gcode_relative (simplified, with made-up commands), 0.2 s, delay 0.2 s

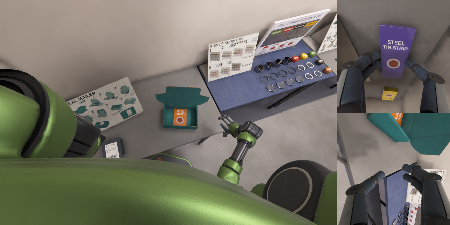R 458 -256 142, 59 49 -64, 49 42 77, 39, tips 0 -29 145, 12 27 147, -12 27 146. L 179 739 19, 17 12 -98, -58 81 0, 50, tips 0 34 145, 12 -33 146, -12 -33 146. Base. Camera 88 15 1002, 37 9 -92, 24 -97 0

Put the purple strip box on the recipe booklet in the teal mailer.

T1 G91 G1 X0.2 Y0.6 Z0.1 A0.0 B0.0 C0.0 S39.3
T2 G91 G1 X0.0 Y1.0 Z27.6 A0.1 B-1.6 C0.0 S34.8
